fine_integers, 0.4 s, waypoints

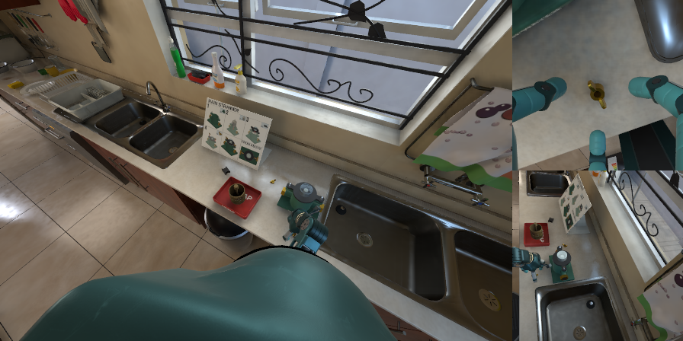R 384 -33 41, 0 -1 -100, -88 -48 1, 69, tips 0 -43 152, 37 22 152, -37 22 152. Base. Camera 98 30 799, 55 24 -80, 40 -92 0
38394,-3283,4081,26943,-16038,-3,6945,0,-4295,15206,3729,2153,15216,-3730,2153,15220,0,0,0

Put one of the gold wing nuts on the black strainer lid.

38498,-3213,2470,26926,-16168,-68,4853,0,-3146,15208,2749,1586,15217,-2741,1581,15221,-7,0,-2
